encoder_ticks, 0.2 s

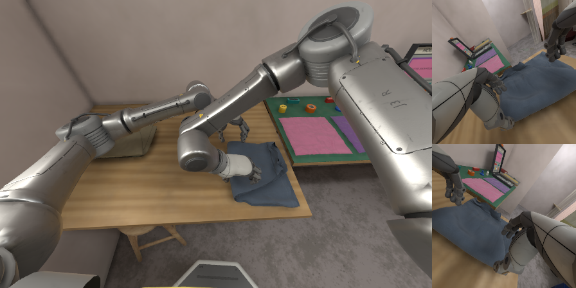R joints 105 19 -106 107 -85 98 7, 429 -57 873, 11 -9 -99, 15 -98 11, 65, tips 12 11 134, 24 91 135, 7 92 135, -11 91 132. L joints 63 35 -57 100 89 -60 -17, 604 -41 872, -10 -11 -99, -8 99 -11, 64, tips 12 -11 134, 25 -91 136, 7 -91 135, -11 -92 131. Torso joints 659. Base. Head 3 48. Camera 135 5 1356, 67 3 -74, 5 -100 0
3242,2268,841,3271,1076,3160,2125,65,12,11,134,24,91,135,7,92,135,-11,91,132,2761,2447,1401,3181,3066,1370,1857,64,12,-11,134,25,-91,136,7,-91,135,-11,-92,131,659,0,0,2048,2080,2589

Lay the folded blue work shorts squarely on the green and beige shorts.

3232,2253,836,3258,1070,3157,2129,65,12,10,134,24,92,135,7,91,135,-12,91,132,2749,2450,1398,3182,3061,1376,1848,64,13,-10,134,25,-91,136,7,-91,135,-11,-92,131,659,0,0,2048,2081,2589
